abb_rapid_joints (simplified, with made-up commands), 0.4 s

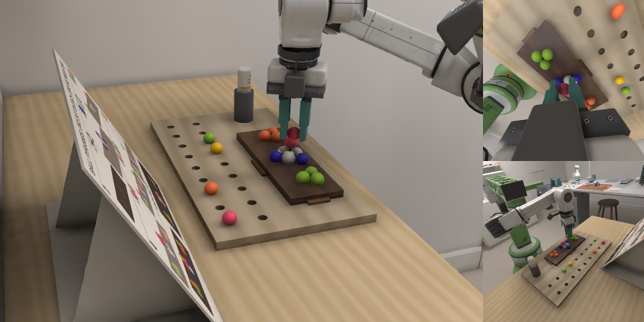R joints 36 105 -69 118 113 -101 14, 756 133 100, 1 0 -100, 96 -29 1, 23. Torso joints 195. Camera 954 1120 532, -10 -89 -44, -99 10 1
MoveAbsJ [36.0,104.8,-68.5,117.7,113.0,-101.2,13.8], v10, fine, tool0;
g_MoveTo 22.8;
Set_torso [195.5];

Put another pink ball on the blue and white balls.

MoveAbsJ [39.0,103.1,-68.5,120.9,112.7,-101.0,13.5], v60, fine, tool0;
g_MoveTo 19.7;
